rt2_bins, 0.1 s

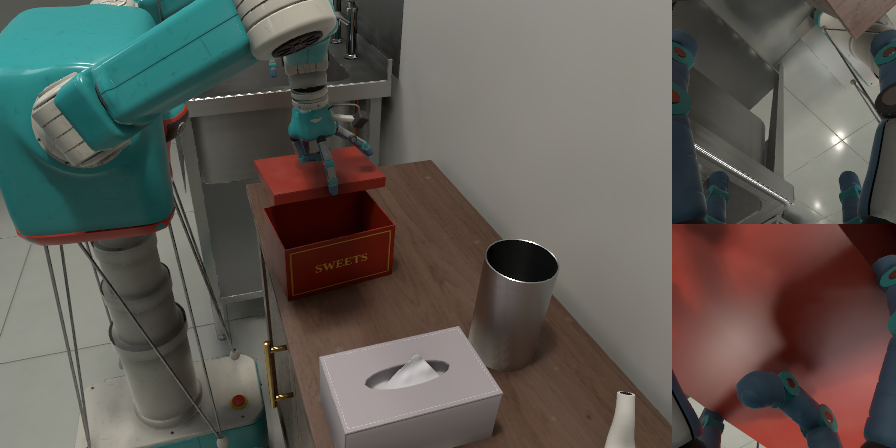R 380 -163 155, 8 -4 -100, -99 -10 -8, 66, tips 0 -97 106, 72 0 121, 0 -17 79, -75 0 120. L 352 192 247, 0 0 -100, 0 -100 0, 126, tips 0 73 123, 73 0 123, 0 -73 123, -73 0 123. Camera 192 -976 613, 22 80 -56, 96 -26 0

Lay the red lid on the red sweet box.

0 129 116 126 127 129 128 121 128 128 128 128 128 128 128 128 128 128 128 128 128 128 128 128 128 128 0 128 128 128 128 128 128 128 128 128 128 128 128
